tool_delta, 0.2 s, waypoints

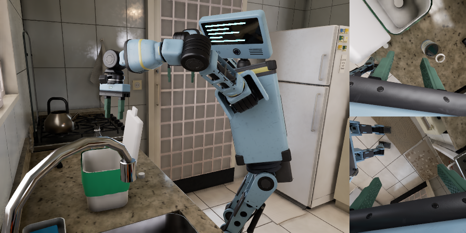R 34 108 1314, 0 100 0, -100 0 -4, 110. L -229 215 925, -4 99 -13, -88 2 47, 52. Camera 1388, 0 23 97, 100 -2 0

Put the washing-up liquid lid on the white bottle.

R501500500 L461480486500501497500
